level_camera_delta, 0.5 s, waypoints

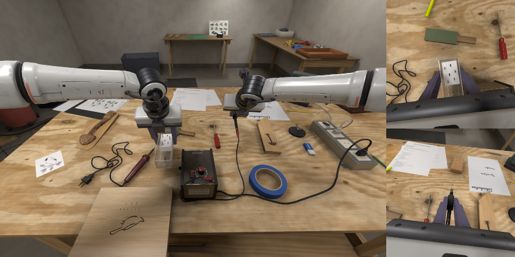R 180 371 562, 7 74 67, 99 0 -10, 18. L -99 394 417, -1 95 30, 100 0 4, 53. Base. Head 0 39. Camera 469, 0 63 78, 100 0 0

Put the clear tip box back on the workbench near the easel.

R500500500500500500482 L438429506493449498497 B500500500 E500500
